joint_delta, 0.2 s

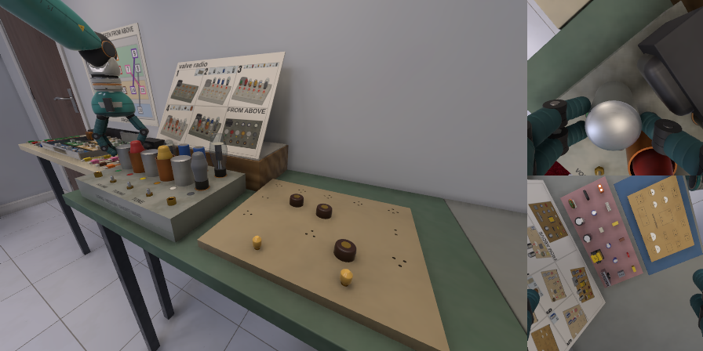R joints -26 111 70 116 -58 105 132, 297 -365 334, 0 1 -100, 0 100 1, 126, tips 0 -75 146, 12 74 147, -12 74 147. L joints 76 119 -105 79 -57 60 -56, 230 719 94, 1 0 -100, 93 -36 1, 40, tips 0 29 145, 12 -29 146, -12 -29 146. Torso joints 466. Base. Head 49 23. Camera 169 70 235, 61 69 -39, 75 -66 0

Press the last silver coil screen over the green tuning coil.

L500503504499499505499508t500506500i500495500m500495500
